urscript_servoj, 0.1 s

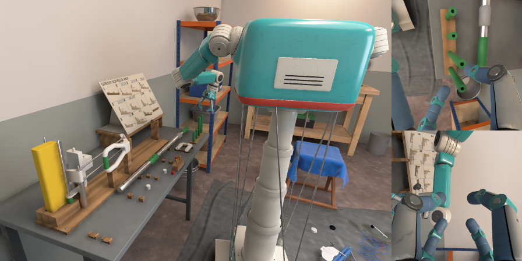R joints 78 34 -94 121 121 23 -2, 307 126 449, 3 100 -3, 71 0 70, 42, tips 0 -28 123, 28 0 123, 0 28 123, -28 0 123. L joints 35 43 -43 91 47 -106 -19, 433 354 182, -12 28 -95, -50 81 30, 31, tips 0 22 123, 96 0 109, 0 -22 123, -91 0 113. Torso joints 623. Base. Camera -920 295 584, 93 7 -37, 9 -99 4
servoj([1.3593, 0.5919, -1.6474, 2.1198, 2.1144, 0.4094, -0.0382]) # right
rq_move(170) # right
set_thumb([0.000, -0.028, 0.123]) # right
set_index([0.028, 0.000, 0.123]) # right
set_middle([0.000, 0.028, 0.123]) # right
set_ring([-0.028, 0.000, 0.123]) # right
servoj([0.6143, 0.7546, -0.7466, 1.5838, 0.8180, -1.8421, -0.3400]) # left
rq_move(192) # left
set_thumb([0.000, 0.022, 0.123]) # left
set_index([0.096, 0.000, 0.109]) # left
set_middle([0.000, -0.022, 0.123]) # left
set_ring([-0.091, 0.000, 0.113]) # left
set_torso([0.623])
set_base([0.000, 0.000, 0.0000])

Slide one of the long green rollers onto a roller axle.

servoj([1.3598, 0.5910, -1.6474, 2.1190, 2.1149, 0.4092, -0.0381]) # right
set_thumb([0.000, -0.027, 0.123]) # right
set_index([0.027, 0.000, 0.123]) # right
set_middle([0.000, 0.027, 0.123]) # right
servoj([0.6057, 0.7518, -0.7655, 1.5418, 0.8002, -1.8069, -0.3689]) # left
set_thumb([0.000, 0.023, 0.123]) # left
set_index([0.096, 0.000, 0.108]) # left
set_middle([0.000, -0.023, 0.123]) # left
set_ring([-0.095, 0.000, 0.110]) # left
set_base([0.000, 0.000, 0.0005])
